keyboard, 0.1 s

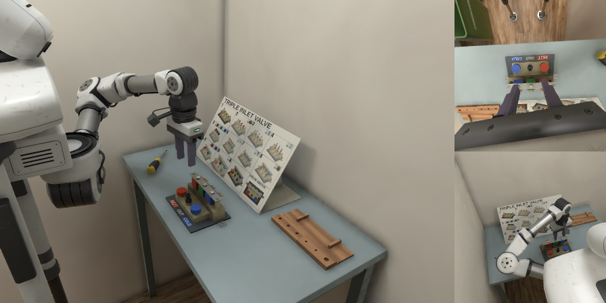R -112 458 821, 0 100 0, -66 0 76, 45. Base. Camera 646, 1 47 88, 100 -1 0

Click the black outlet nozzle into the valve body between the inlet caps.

-
